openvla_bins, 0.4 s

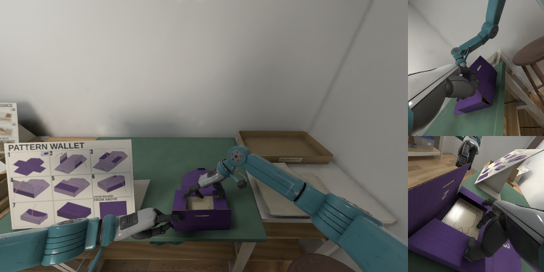R 16 248 538, 0 92 39, -100 -4 8, 73, tips 16 17 107, 28 139 102, 3 72 124. L -123 284 419, 45 61 65, -77 64 -7, 0, tips 32 -78 94, 29 -110 122, 5 -41 64. Base. Camera 1384, 0 -84 -54

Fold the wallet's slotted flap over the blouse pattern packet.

128 128 128 128 128 128 196 128 128 128 128 128 128 128 128 128 133 123 163 124 123 136 0 128 128 128 128 128 127 128 128 128 128 128 128
